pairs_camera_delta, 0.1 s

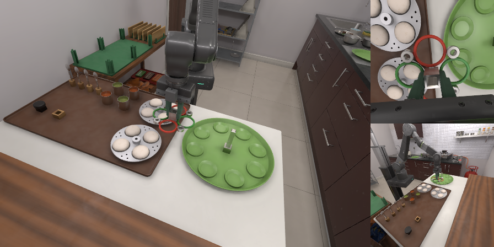R -39 -34 651, -10 74 67, 93 30 -19, 26. Base. Camera 552, 10 -73 -67

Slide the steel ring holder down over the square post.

position x=+54 y=+5 z=-9 rotation rx=-0.1 ry=+0.1 rz=-0.2 grip=-8 | base forward=+0 left=+0 turn_left=+0.0
